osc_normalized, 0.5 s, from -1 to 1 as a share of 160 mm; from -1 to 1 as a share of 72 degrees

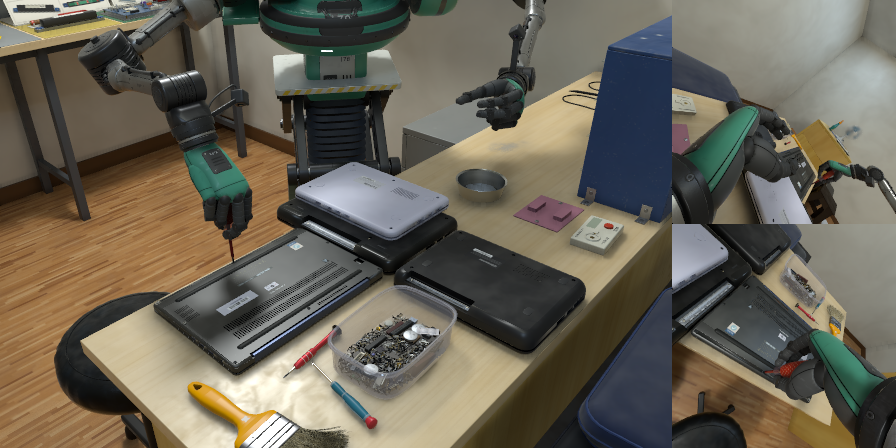R 531 -232 88, -9 -14 -99, 76 63 -16, 9, tips 15 33 124, 23 58 125, 5 56 125, -10 43 56, -22 42 51. L 363 211 207, 37 -93 -2, -93 -36 -3, 42, tips 15 -18 124, 23 -75 126, 6 -75 125, -10 -40 66, -21 -39 60. Base. Camera 1373 -137 584, -85 8 -51, 11 99 -2

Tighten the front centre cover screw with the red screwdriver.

[0.006, -0.009, 0.000, -0.001, 0.001, -0.225, 0.99, 0.000, 0.000, 0.000, 0.000, 0.000, 0.000, 0.000, 0.000, 0.000, 0.000, 0.000, 0.000, 0.000, 0.000, 0.000, 0.000, 0.000, 0.000, 0.000, 0.000, 0.000, 0.12, 0.000, 0.000, 0.000, 0.000, 0.000, 0.000, 0.000, 0.000, 0.000, 0.000, 0.000, 0.000, 0.000, 0.000, 0.000, 0.000, 0.000, 0.000]
